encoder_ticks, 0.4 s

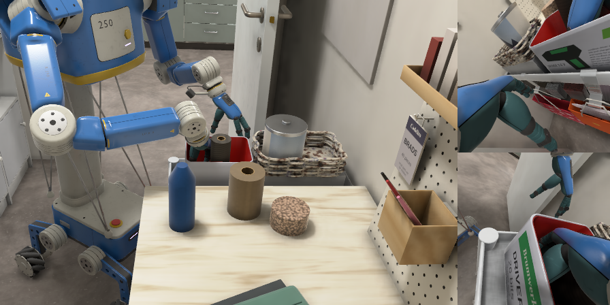R joints 36 36 -51 98 67 -67 -28, 468 -44 704, -8 -13 -99, 14 98 -14, 35, tips 15 22 125, 21 72 126, 4 72 126. L joints -4 20 -23 127 0 -82 29, 443 158 723, 0 0 -100, -100 0 0, 96, tips 15 12 123, 21 -106 124, 4 -106 125. Torso joints 541. Base. Camera 1050 -935 1420, -41 75 -52, 86 51 6
2462,2462,1463,3168,2807,1281,1728,35,15,22,125,21,72,126,4,72,126,2002,2278,1789,3493,2047,1117,2379,96,15,12,123,21,-106,124,4,-106,125,541,0,0,2048

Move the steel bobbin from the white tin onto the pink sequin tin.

2452,2447,1449,3132,2797,1301,1707,31,15,26,124,21,69,125,4,70,125,2002,2278,1789,3493,2047,1117,2379,96,15,12,123,21,-106,124,4,-106,125,541,0,0,2048
